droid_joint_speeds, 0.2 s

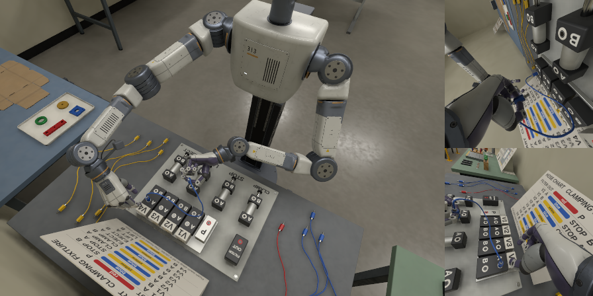R joints 71 24 -64 38 106 -75 -46, 681 -177 142, -28 20 -94, 55 84 1, 20, tips 15 22 125, 15 72 125, 7 44 74, -10 41 66, -21 40 59. L joints 31 21 -63 111 -13 -44 -28, 551 -52 150, 95 6 -31, -6 100 1, 0, tips 20 -37 106, 18 -59 106, 6 -46 63, -11 -43 56, -22 -42 51. Torso joints 764. Base. Camera 814 210 897, -51 -26 -82, -50 87 3

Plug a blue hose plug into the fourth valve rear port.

[0.15, -0.30, 0.02, -0.51, 0.02, -0.24, -0.33, 0.79, 0.000, 0.000, 0.000, 0.000, 0.000, 0.000, 0.000, 0.000, 0.000, 0.000, 0.000, 0.000, 0.000, 0.000, 0.000, -0.33, -0.18, 0.00, -0.23, -0.57, 0.24, 0.16, 1.00, -0.004, 0.022, 0.024, -0.010, -0.020, 0.020, 0.000, 0.000, -0.005, 0.000, 0.000, 0.000, -0.003, -0.005, -0.006, 0.000, 0.000, 0.000, 0.00]
